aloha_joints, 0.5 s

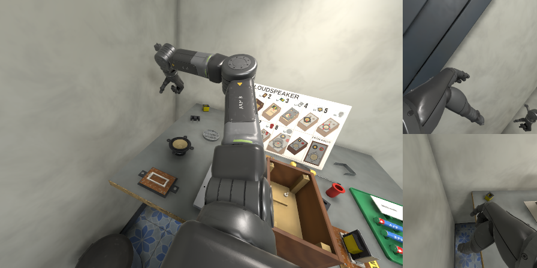R joints -19 118 17 69 -97 74 -60, 494 -695 153, 47 -4 -88, -41 -89 -18, 54, tips 15 0 124, 15 94 126, 6 44 74, -10 40 67, -22 39 60. L joints 42 16 16 131 -111 73 -118, 452 150 290, 18 -98 -7, -93 -15 -34, 96, tips 15 12 123, 21 -106 124, 4 -106 125, -13 -107 122, -28 -104 102. Torso joints 199. Base. Head -68 35. Camera 96 -84 437, 22 -76 -61, -92 -37 13
[0.729, 0.278, 0.271, 2.292, -1.934, 1.274, -2.059, 1.00, 0.015, 0.012, 0.123, 0.021, -0.106, 0.124, 0.004, -0.106, 0.125, -0.013, -0.107, 0.122, -0.028, -0.104, 0.102, -0.337, 2.053, 0.300, 1.204, -1.685, 1.297, -1.043, 0.56, 0.015, 0.000, 0.124, 0.015, 0.094, 0.126, 0.006, 0.044, 0.074, -0.010, 0.040, 0.067, -0.022, 0.039, 0.060, 0.199, 0.000, 0.000, 0.000, -1.188, 0.605]

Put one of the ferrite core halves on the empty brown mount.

[0.720, 0.275, 0.272, 2.291, -1.934, 1.270, -2.067, 1.00, 0.015, 0.012, 0.123, 0.021, -0.106, 0.124, 0.004, -0.106, 0.125, -0.013, -0.107, 0.122, -0.028, -0.104, 0.102, -0.293, 2.023, 0.156, 1.386, -1.920, 1.444, -0.542, 0.56, 0.015, 0.000, 0.124, 0.015, 0.094, 0.126, 0.006, 0.044, 0.074, -0.010, 0.040, 0.066, -0.021, 0.039, 0.060, 0.201, 0.000, 0.000, 0.000, -1.187, 0.605]
